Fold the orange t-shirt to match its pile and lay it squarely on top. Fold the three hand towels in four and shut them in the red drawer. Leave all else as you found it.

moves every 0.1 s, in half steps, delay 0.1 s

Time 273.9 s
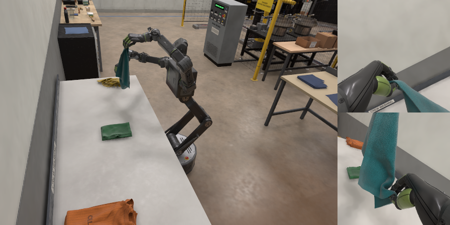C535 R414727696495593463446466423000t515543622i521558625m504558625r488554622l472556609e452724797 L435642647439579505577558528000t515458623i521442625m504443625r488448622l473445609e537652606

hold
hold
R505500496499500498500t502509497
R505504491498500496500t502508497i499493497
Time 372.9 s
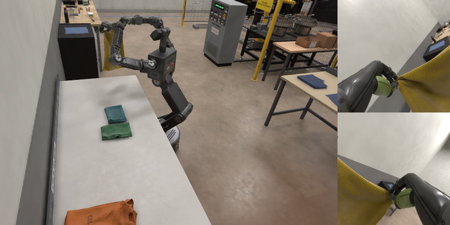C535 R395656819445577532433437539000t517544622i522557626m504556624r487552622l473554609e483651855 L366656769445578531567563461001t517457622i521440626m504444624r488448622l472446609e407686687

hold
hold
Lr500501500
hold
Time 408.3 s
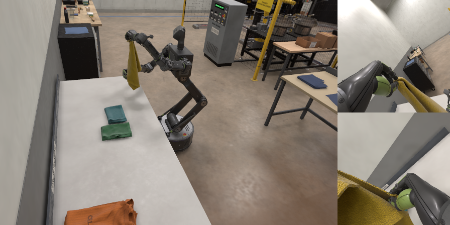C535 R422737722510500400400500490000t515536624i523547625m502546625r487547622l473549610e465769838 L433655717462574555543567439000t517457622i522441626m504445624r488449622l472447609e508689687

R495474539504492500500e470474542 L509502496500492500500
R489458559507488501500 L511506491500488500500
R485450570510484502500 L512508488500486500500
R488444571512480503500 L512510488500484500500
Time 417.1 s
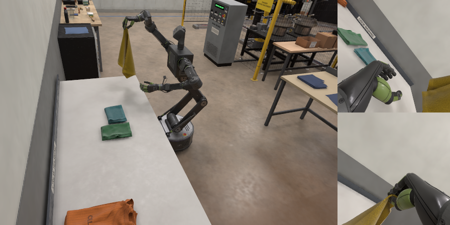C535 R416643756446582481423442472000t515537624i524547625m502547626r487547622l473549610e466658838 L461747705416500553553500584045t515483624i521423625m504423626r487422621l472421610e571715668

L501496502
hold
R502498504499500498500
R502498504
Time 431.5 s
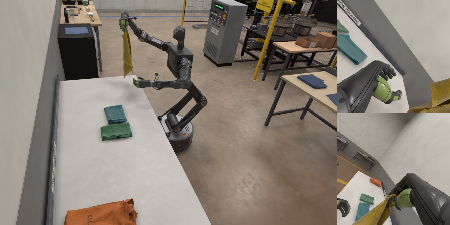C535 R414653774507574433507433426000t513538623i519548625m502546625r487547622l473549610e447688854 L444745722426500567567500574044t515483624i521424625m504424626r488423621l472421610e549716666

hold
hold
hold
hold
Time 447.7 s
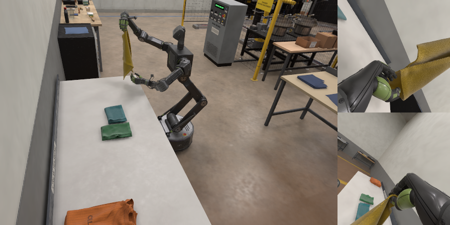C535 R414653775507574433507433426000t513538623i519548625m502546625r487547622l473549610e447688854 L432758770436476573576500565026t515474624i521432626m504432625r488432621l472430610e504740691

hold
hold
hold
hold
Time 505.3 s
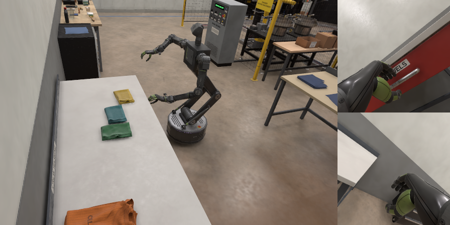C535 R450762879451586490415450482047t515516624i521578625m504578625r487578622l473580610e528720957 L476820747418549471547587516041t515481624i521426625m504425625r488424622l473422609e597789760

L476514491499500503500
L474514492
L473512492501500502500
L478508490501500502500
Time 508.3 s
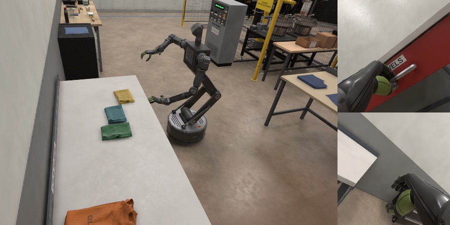C535 R450762879451587490415450482047t515516624i521578625m504578625r487578622l473580610e528720957 L469824745417547470544588516000t516457623i521444625m504448625r487445622l472436609e586787760

Lt503474486i499517492r501505498
hold
Lt503476487
L508498503
L513498505l501503500
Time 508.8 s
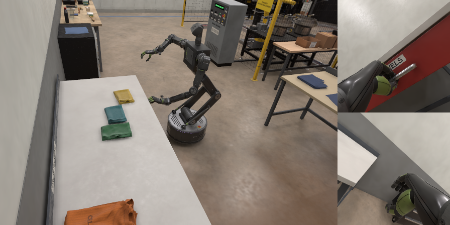C535 R450762879451587490415450482047t515516624i521578625m504578625r487578622l473580610e528720957 L469824745417547470545588516000t516454622i522446624m505450623r488447621l472437609e586787760

L520498506
L525498507
L526498508
L526498508l500504499
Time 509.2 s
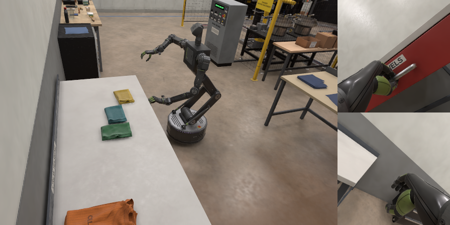C535 R450762879451587490415450482047t515516624i521578625m504578625r487578622l473580610e528720957 L472824746417547470545588516000t516454622i522446624m505450623r488447621l473437610e589788760

L523498507
L518498505
hold
Ll501503499
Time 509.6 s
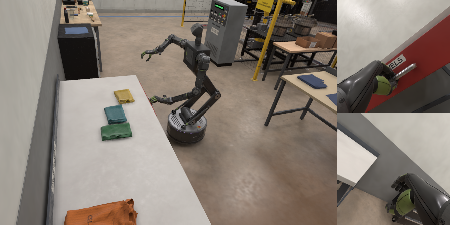C535 R450762879451587490415450482047t515516624i521578625m504578625r487578622l473580610e528720957 L476824747417547470545588515000t516454622i522446624m505450623r488447621l472437609e593789760

hold
hold
L513496505
L526496508
L538498512t504477488e535502495
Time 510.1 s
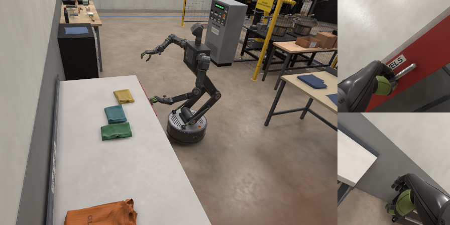C535 R450762879451587490415450482047t515516624i521578625m504578625r487578622l473580610e528720957 L477824747417547470545588516000t516454622i522446624m505450623r488448621l473437609e594789760

R504496500 L548498514
L551498517
L554498518
L551498517
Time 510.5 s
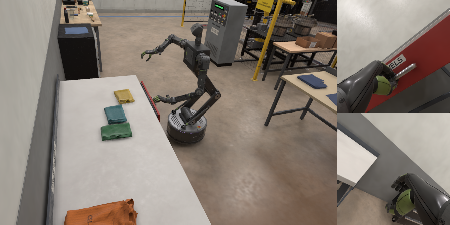C535 R450762879451586490415450482047t515516624i521578625m504578625r487578622l473580610e528720957 L485824750417547470545588515000t516454622i522446624m505450623r488448621l473437609e603789760

L551498517
L551498517
L551498517
L551498517
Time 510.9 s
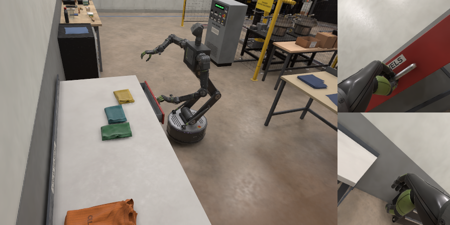C535 R450762879451587490415450482047t515516624i521578625m504578625r487578622l473580610e528720957 L494824753417547470545588515000t516454622i522446624m505450623r488448621l473437609e612789761

L551498517
L551498517
L550498515e539490498
L550498515l501503499e538490496
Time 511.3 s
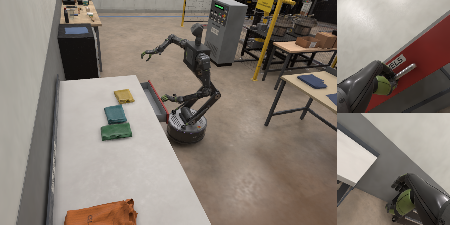C535 R450762879451587490415450482047t515516624i521578625m504578625r487578622l473580610e528720957 L505824758417547470545588515000t516454622i522446624m505450623r488448621l473437609e621788762

L550498515i497517493e537490499
L541498513
L532498508t504475487l501502500
L517498504t504475486i504517492r500502499
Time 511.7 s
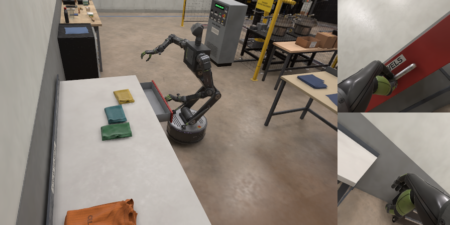C535 R450762879451587489415450482047t515516624i521578625m504578625r487578622l473580610e528720957 L514824761417547471545588515000t515454622i516445625m505450623r488448621l473437609e628786761

L507498501
hold
Lt503476487
L503496503i493515493l501502499
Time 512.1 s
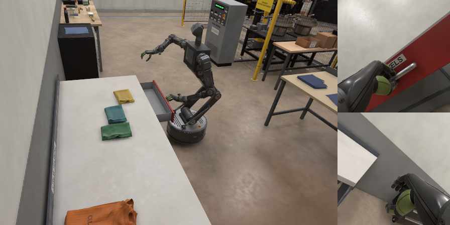C535 R450762879451586490415450482047t515516624i521578625m504578625r487578622l473580610e528720957 L516825761417547470545588516000t516452621i527448624m505450623r488449620l474438609e630786761

L509496505i493516493
L518496507500500500500t503476487
L524496509t504477487i495517492l502501500
L525494507500500500500t505477487i501517492
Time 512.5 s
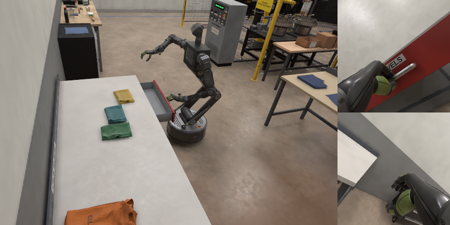C535 R450762879451587490415450482047t515516624i521578625m504578625r487578622l473580610e528720957 L518825762417548471545588516000t514452621i518445625m505451623r488449620l473437609e631785762

L527494506
L526494508502500499500i498518492l501501499
L519494509t505477487i494518491m500504498r500502499l498500500
Lt504477487l500499500
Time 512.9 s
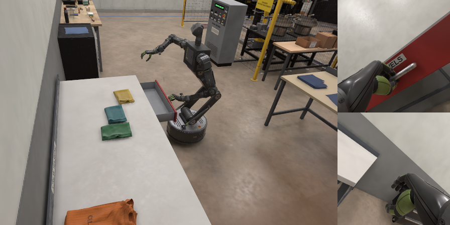C535 R450762879451586490415450482047t515516624i521578625m504578625r487578622l473580610e528720957 L523825764418549471546587517000t516451621i524447625m505451623r488450620l474437609e635784762

L503494501498500501500t504478488i497518491l502500500
Li500517492l503501500
Ll499500500
L507494501i498518492
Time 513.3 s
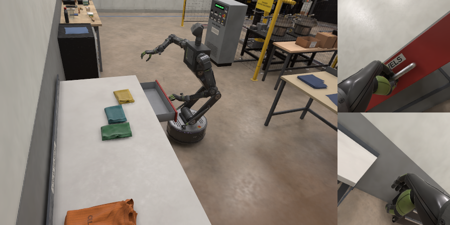C535 R450762879451586490415450482047t515516624i521578625m504578625r487578622l473580610e528720957 L523825764418549471546587516000t515451621i521446625m504451623r488450620l474437609e635783762

L516494506i497518491
L524494509500500500500t505478488i497519491l502501500
L528492509
L527492508502500499500t504478488i498518491l500501500
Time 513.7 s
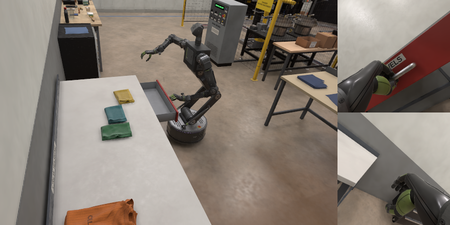C535 R450762879451587490415450482047t515516624i521578625m504578625r487578622l473580610e528720957 L526825765418549471546587516000t515451621i521446625m504451623r488450620l473437609e637783762

L525494507i499518492
L518494505500498500500m500504498
L511494504t505477488i497520490l503502499
Lt505477487i492522488r501502499l500502500
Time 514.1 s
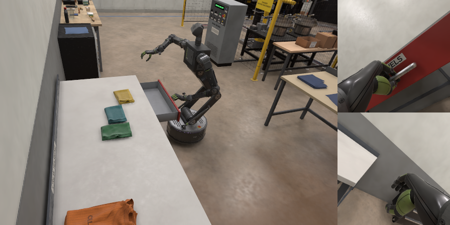C535 R450762879451586490415450482047t515516624i521578625m504578625r487578622l473580610e528720957 L530825766419550470547587517000t517451621i528449624m504452623r488451620l472437609e640781763

Li493521488l500501500
Li497519490r500501500l501500500
L509492500500500500500i498518491l502502500
L517492504
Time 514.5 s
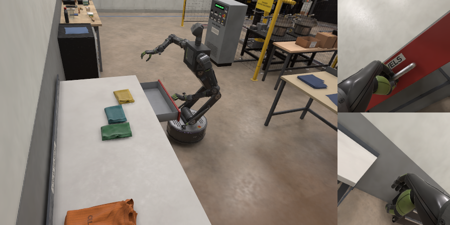C535 R450762879451586490415450482047t515516624i521578625m504578625r487578622l473580610e528720957 L530825767419550471547587517000t515451621i522447625m504452623r488451620l473438609e641781763

L523492507502500499500l501501500
L525492507r501502499l501501499
L527492508500500500500
L526492508500500500500e515488494
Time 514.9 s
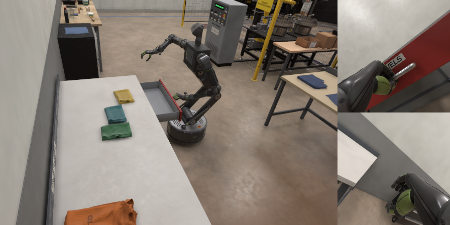C535 R450762879451586490415450482047t515516624i521578625m504578625r487578622l473580610e528720957 L534825768419551471548586517000t515451621i521447625m504452623r488451620l474438609e643780763

L519492505r500501500l501500500
hold
L504492500
hold
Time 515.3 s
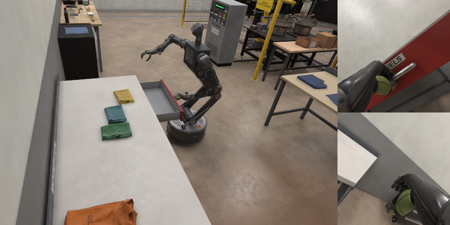C535 R450762879451586490415450482047t515516624i521578625m504578625r487578622l473580610e528720957 L537825769419552471549586517000t515451621i521447625m504452623r488450620l474437609e645778762

Lt508477487r500502499l499500500
L509492500
L517492504
L525492507502500499500l500501500
L526492508501500497500l501501500
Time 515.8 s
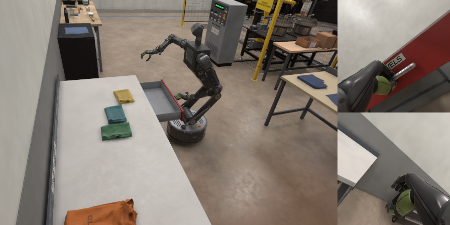C535 R450762879451587490415450482047t515516624i521578625m504578625r487578622l473580610e528720957 L539825770419552471549586517000t515451621i521447625m504452623r488451620l473437609e646778763

L525492507
L525492507l502501500
L519492505t509477486
L512492501l499501500
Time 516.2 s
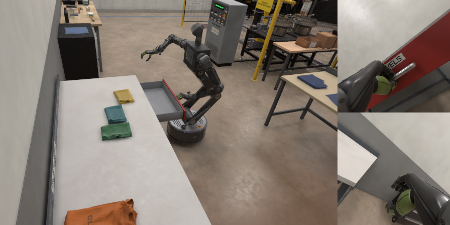C535 R450762879451586490415450482047t515516624i521578625m504578625r487578622l473580610e528720957 L544825771420553472550585517000t515451621i521447625m504452623r488451620l474438609e649776763

hold
hold
L510492502502498499500l501502499
L518492505t510477487
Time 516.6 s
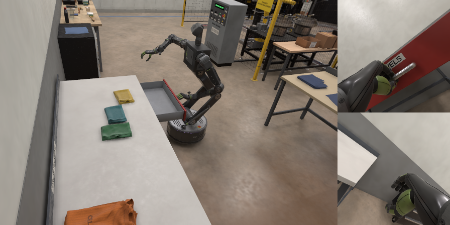C535 R450762879451586490415450482047t515516624i521578625m504578625r487578622l473580610e528720957 L545825772420553472550585517000t515451621i521447625m504452623r488451620l473438609e650775763

L522494506
L522494506500500500500l501501500
L522494506501500497500
L522494506l502501500
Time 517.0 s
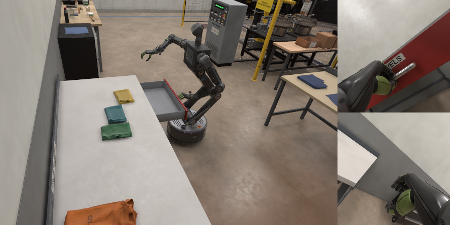C535 R450762879451586490415450482047t515516624i521578625m504578625r487578622l473580610e528720957 L548825773421554472551584518000t515451621i521447625m504452622r488451620l473438609e651774763

hold
L507494501
Ll501500500
Lt511476486
hold
L510494502l498500500
L518494505
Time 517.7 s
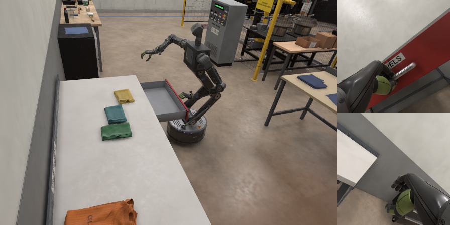C535 R450762879451586490415450482047t515516624i521578625m504578625r487578622l473580610e528720957 L550825774421555472552584518000t515451621i521447625m504452622r488451620l474438609e653773763

L523494507501500497500l499501500
L523494507l501502499
L522494506l502502499
L520494506
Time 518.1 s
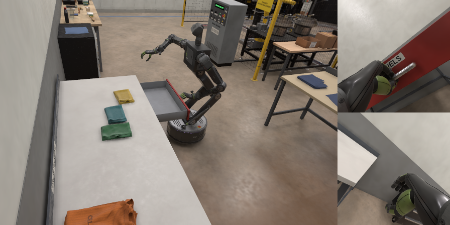C535 R450762879451586490415450482047t515516624i521578625m504578625r487578622l473580610e528720957 L554825775422556472553583518000t515451621i521447625m504452622r488451620l473438609e655771764

L515494504l502501500
Ll502500500
hold
hold
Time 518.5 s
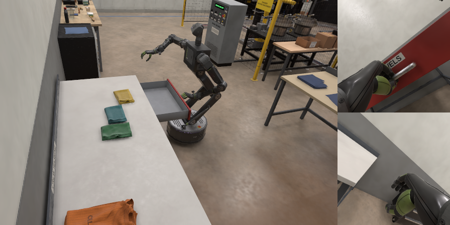C535 R450762879451586490415450482047t515516624i521578625m504578625r487578622l473580610e528720957 L556825776422556472553583518000t515451621i521447625m504452622r488451620l474438609e656770764

Lt506487494i499510496m500502499l501500500
Lt500501500i500501500m500501500r500501500l499500500
Lt500502500i500498500m500498500r500498500l500498500
L502494499t500503500i500497500m500496500r500496500
Lr500497500l501501500
Li500501500l501505500
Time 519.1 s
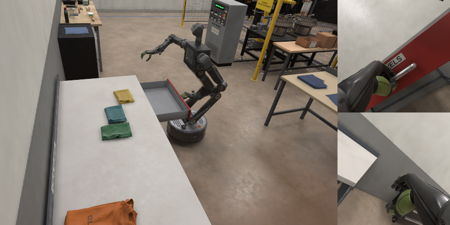C535 R450762879451586490415450482047t515516624i521578625m504578625r487578622l473580610e528720957 L556825776422555472552583518000t516453621i522443625m504452622r488449620l474436609e656770764

Lt499507501i499497500m500492502r500493501l500501500
Lt499510502m500491502r500492501l499499500
Lt499513503m500492502r499493501l499498500
Lt500507502i500498500
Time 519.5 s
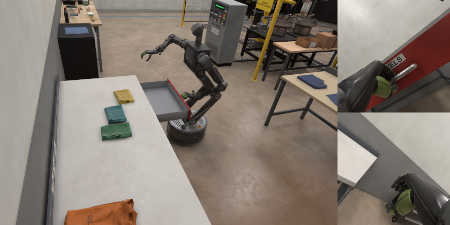C535 R450762880451586489415450482047t515516624i521578625m504578625r487578622l473580610e528720957 L557824776422556472552583518006t515463623i521440625m504442624r488441621l473438609e657770764

Lt500506501i500496500m500495501r500495500l499496500
Li500496500
Ll500497500
hold
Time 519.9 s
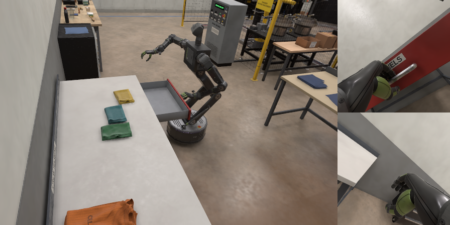C535 R450762880451586489415450482047t515516624i521578625m504578625r487578622l473580610e528720957 L557824776422556472552583518019t515470624i521436625m504436625r488436621l472434609e657770764

Lt500504500i500496500m500496500r500496500l500496500
hold
hold
hold
Lt501504500i500497500m500496500r500496500l500496500
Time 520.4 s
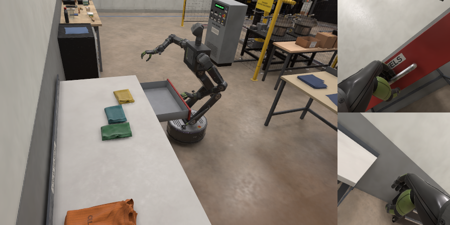C535 R450762880451586489415450482047t515516624i521578625m504578625r487578622l473580610e528720957 L557824776422556472552583518026t514474624i521432625m504433625r488432621l472430609e657770764

Li500497500
hold
Lt500501500
Lt500504500i500496500m500497500r500497500l500497500
Lm500497500
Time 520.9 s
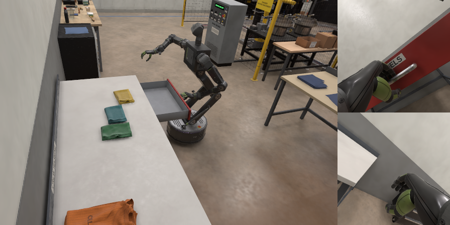C535 R450762880451586489415450482047t515516624i521578625m504578625r487578622l473580610e528720957 L557824776422556472552583518033t515477624i521429625m504429625r488428621l472426609e657770764

hold
Lt500501500
L502498499
L507496501501500497500
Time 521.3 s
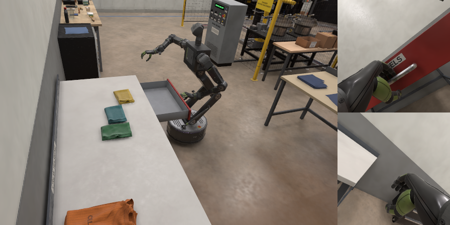C535 R450762880451586489415450482047t515516624i521578625m504578625r487578622l473580610e528720957 L557824776422556472552583518040t515481624i521426625m504426625r488425621l472424609e657770764

L512492503t500501500i500499500m500499500r500499500l500499500
L517488504501500497500
L519486505501500497500m500499500r500499500l500499500
L519486505503500497500
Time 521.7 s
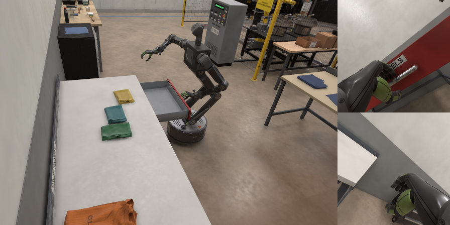C535 R450762880451586489415450482047t515516624i521578625m504578625r487578622l473580610e528720957 L560822777423557472554582519041t515481624i521425625m504425625r488425621l472423609e659768763

L520486506t500501500i500499500m500499500r500499500l501499500e514482492
L522486506501500497500e512482493
L519488505500500496500t500501500l500499500e513484494
L514490502
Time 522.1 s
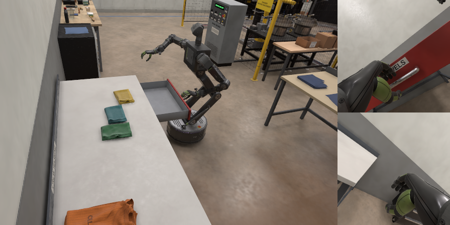C535 R450762880451586489415450482047t515516624i521578625m504578625r487578622l473580610e528720957 L565820779424559473556580520043t515482624i521424625m504424625r488424621l473422609e662764762

L507494501
hold
hold
hold
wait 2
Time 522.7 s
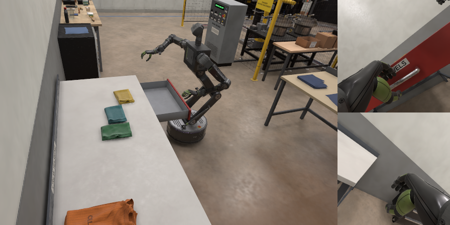C535 R450762880451586489415450482047t515516624i521578625m504578625r487578622l473580610e528720957 L566819779425560473557580520043t515482624i521424625m504424625r488424621l472422609e663762762

L497500497
hold
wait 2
L499500498 B497503500
B490513500
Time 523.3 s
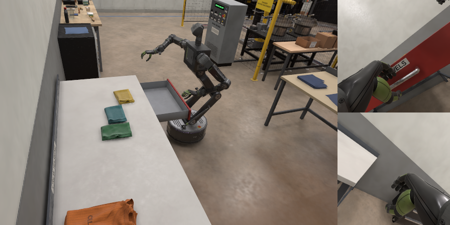C535 R450762880451586489415450482047t515516624i521578625m504578625r487578622l473580610e528720957 L566819779425560473557580520043t515482624i521424625m504424625r488424621l472422609e663762762

B481526500
B474535500
B471538500
B474534500
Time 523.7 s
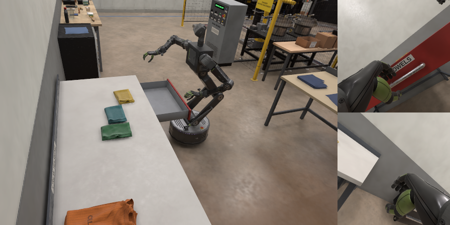C535 R459762873451587489415450482047t515516624i521578625m504578625r487578622l473580610e537721951 L575819773425560473557580520043t515482624i521424625m504424625r488424621l472422609e673762755

B482524500
L492498506 B492511500
B499505500
B501507500
